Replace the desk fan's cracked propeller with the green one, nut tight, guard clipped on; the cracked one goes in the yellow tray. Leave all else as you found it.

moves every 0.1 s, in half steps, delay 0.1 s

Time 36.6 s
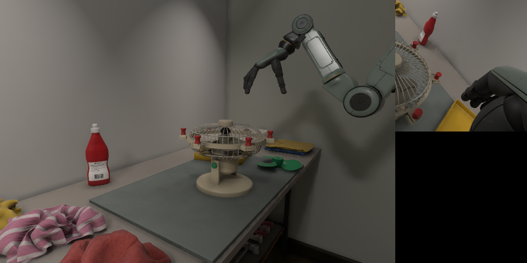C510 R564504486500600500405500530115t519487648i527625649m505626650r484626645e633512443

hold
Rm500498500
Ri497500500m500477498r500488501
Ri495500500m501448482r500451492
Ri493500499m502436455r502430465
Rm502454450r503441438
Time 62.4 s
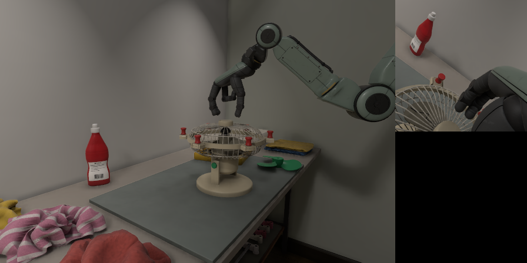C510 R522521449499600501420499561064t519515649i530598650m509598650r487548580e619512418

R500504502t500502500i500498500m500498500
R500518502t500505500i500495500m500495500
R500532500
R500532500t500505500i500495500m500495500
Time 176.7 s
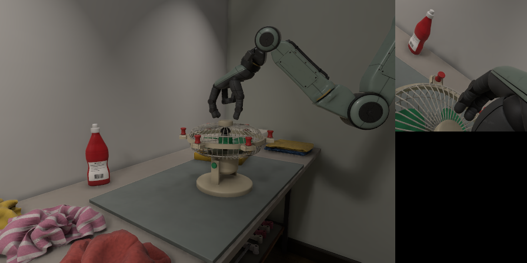C510 R522523449499600501421499562057t520518648i531594650m508594650r486548579e616518420

R500500498500498500500t500502500i500498500m500498500r500500501
R503500483502492500500t500505500i500495500m500495500
R507500468504484499500t500508500i500491500m500491500
R508500458506476497500t500510500i500490500m500490500
R507500456506472497500t500510500i500489500m500494500
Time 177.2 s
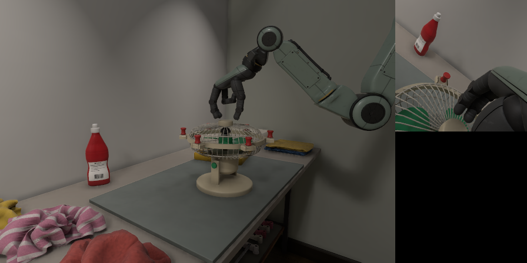C510 R523523446499600502418498557047t520523649i531589650m508589650r486548580e618519419

R507500454506468499500t500508500i500495500m500494500
R509502456506466499500t500502500i500496500m500496500
R509502454506464497500t500498500m500499500
R509502454508464497500t500505499i500495499m500497499r500500499
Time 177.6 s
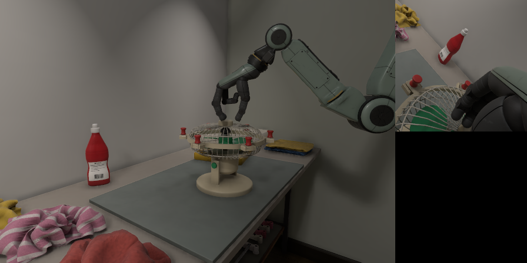C510 R524523436499600507406497535029t520532649i531580650m508580650r486548580e621520416

R509504456508462499500t500501500i500499500m500499500r501500500
R509504456508462497500t500501500i500499500m500498500r500500501
R509504456506462497500t500499500i500502500m499500500r500500501
R509506454506462497500
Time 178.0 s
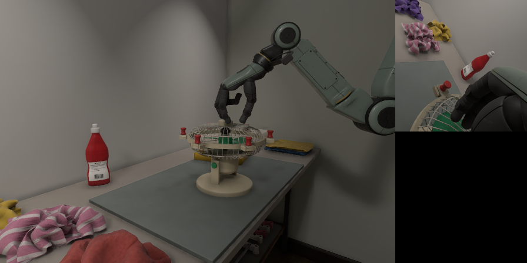C510 R526524426498599514400498507025t520533648i531577650m508579650r487548580e624521415

R509506456508464497500
R509508456506466499500m501500500
R509510456506468499500m501500500
R508512458506470497500
